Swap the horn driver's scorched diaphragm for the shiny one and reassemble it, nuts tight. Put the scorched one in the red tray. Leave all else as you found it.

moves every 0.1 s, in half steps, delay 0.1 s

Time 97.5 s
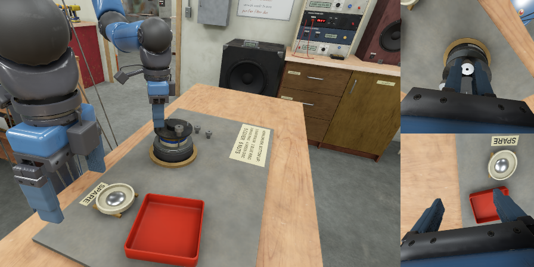C531 R459568316500600500519500598094e405535370 L477579391500600500444500583023e432525457

L500500500500392500510
L500500500500434500507
L500500500500478500500
hold
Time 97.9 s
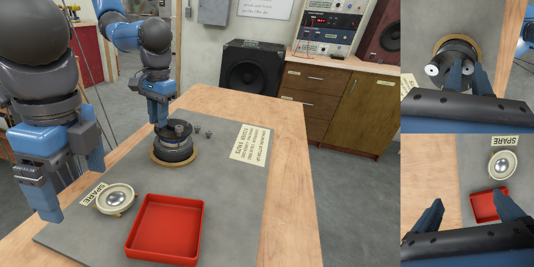C531 R459568316500600500518500598094e405535370 L478579391500600500415500553030e432525457

hold
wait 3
L499500502500550500500
L499500502500600500500
L500500500500614500500
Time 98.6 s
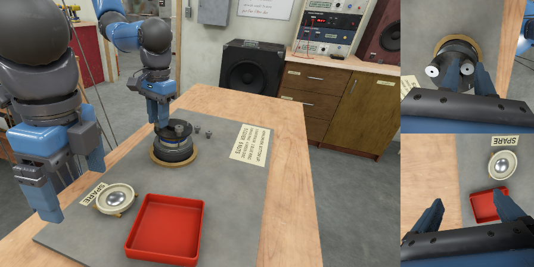C531 R459568316500600500518500598094e405535370 L477579392500600500433500574030e432525457

L500498500500614500500
L500498500500616500500
L500500500500616500500
L500500500500616500500
